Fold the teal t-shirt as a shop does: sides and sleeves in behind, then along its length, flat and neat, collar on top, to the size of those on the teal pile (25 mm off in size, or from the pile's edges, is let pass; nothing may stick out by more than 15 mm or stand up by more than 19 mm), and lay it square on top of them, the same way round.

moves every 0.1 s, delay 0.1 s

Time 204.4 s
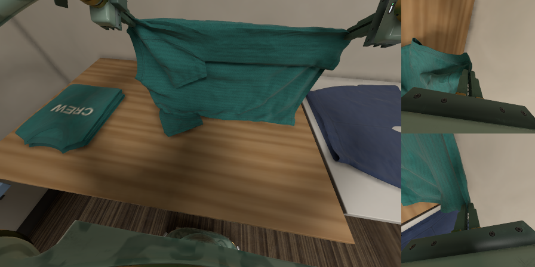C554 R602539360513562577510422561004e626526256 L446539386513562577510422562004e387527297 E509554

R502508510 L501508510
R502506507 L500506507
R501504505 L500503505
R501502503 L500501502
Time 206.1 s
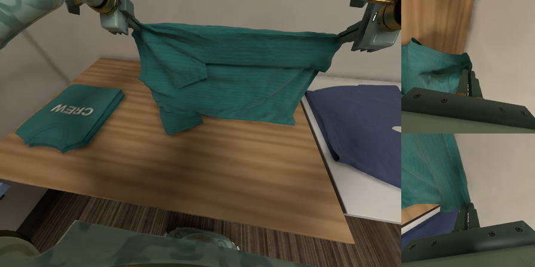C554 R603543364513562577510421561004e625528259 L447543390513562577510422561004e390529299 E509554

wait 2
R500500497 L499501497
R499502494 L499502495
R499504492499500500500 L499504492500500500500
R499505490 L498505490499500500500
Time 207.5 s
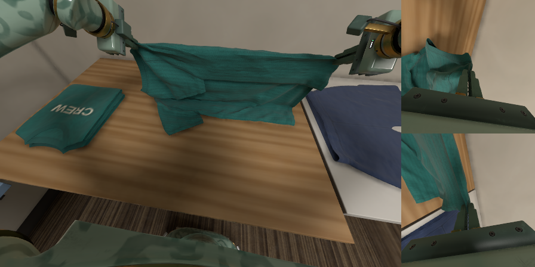C554 R600553351512566575511424565004e630532249 L445553377513565575511424564004e382532292 E509554

R497518481497501501500 L496518481498500500500
R497518480497501501500 L496518481497499500500
R497518480497500500500 L497518481
R498518481497500500500 L497518481497500501500
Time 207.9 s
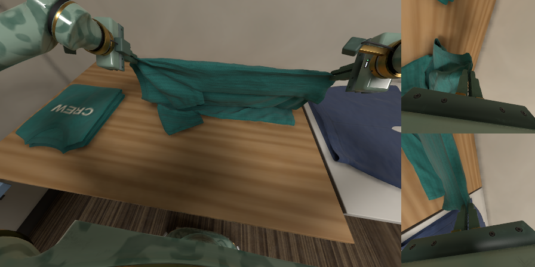C554 R599560343512568572512427567004e632534244 L443561369512568572511427567004e378535288 E509554

R497519481497500500500 L496518481497500501500
R498518481497500501500 L496518481497500501500
R498517481497500501500 L497518481497500501500
R497518481497500500500 L497518481496500500500
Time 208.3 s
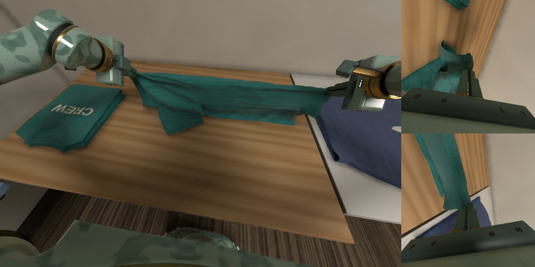C554 R598568335512571569512430570004e634536239 L442569361512571570511429570004e375537284 E509554

R497519481497500500500 L496518481496500500500
R497519481496500501500 L496518481497500501500
R498518481496500501500 L497518481497500501500
R498518481497500500500 L497519481497500501500
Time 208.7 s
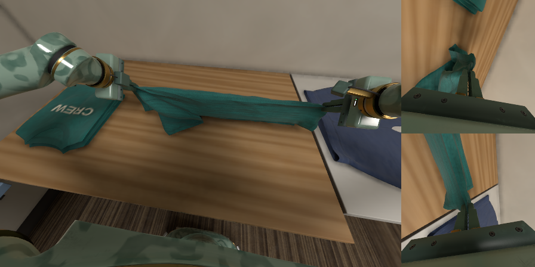C554 R596577327511574566512433573004e635538234 L441577353511574566512433573004e372539280 E509554

R498518481497500500500 L497519481496500501500
R497518481496500501500 L496518481496500500500
R497518480496501501500 L496518480496500500500
R497518479496500500500 L496517480496500501500
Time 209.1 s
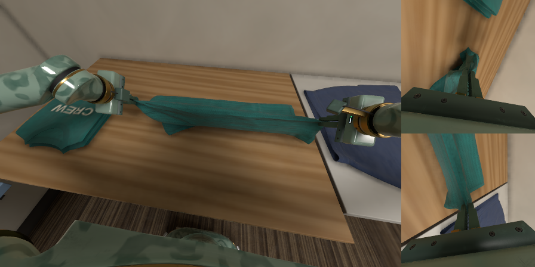C554 R595585319510578562513437577004e635539229 L439585345511578562513437577004e370541276 E509554

R497518479495500500500 L497518480496500501500
R497518480495500501500 L497518480495500501500
R497518481495500501500 L497519481495500501500
R498519483495500501500 L496519483495500501500
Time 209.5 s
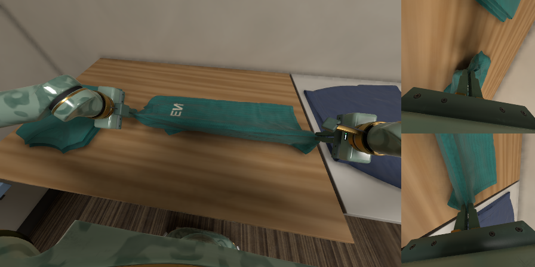C554 R594593310509581557513442580004e636540225 L438593336510581557513442580004e368542272 E509554

R498520485496500501500 L497519486496500501500
R499520488496500500500 L498520488496500501500e501501500
R499518492496500500500 L499518492496500501500
R499516494496501500500 L499516494496500500500
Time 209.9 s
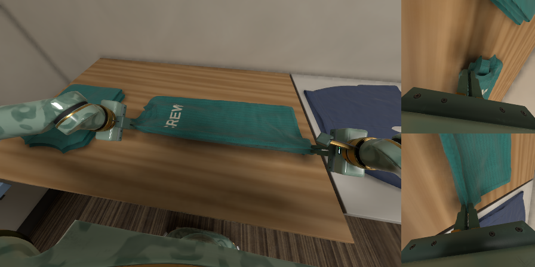C554 R593601304509585552514447584004e636542223 L437601330509585552514447584004e367543271 E509554

R500514496497500501500 L499515496497499500500
R500512497498500501500 L499512497498499500500
R500509498 L499509498498500501500
R500507499499500500500 L499506499
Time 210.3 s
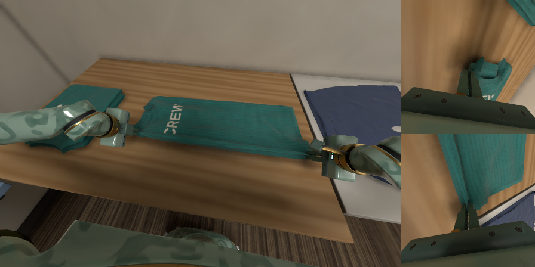C554 R592608302508587548515451586004e636543224 L437608328508587549514451586004e368545272 E509554

L500503500
hold
hold
hold
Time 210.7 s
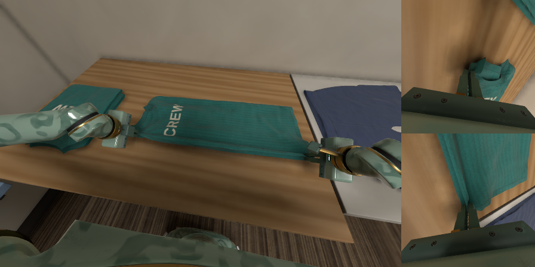C554 R592610302508588548515452586004e636544225 L437610328508588548514452586004e368545272 E509554

hold
R500499499499500500510 L499499499500500500510
R500499499499500499517 L499498499500500500517
R500497499 L499496498
R500494498499500500507 L499493498499500500507
R500491497 L499491497
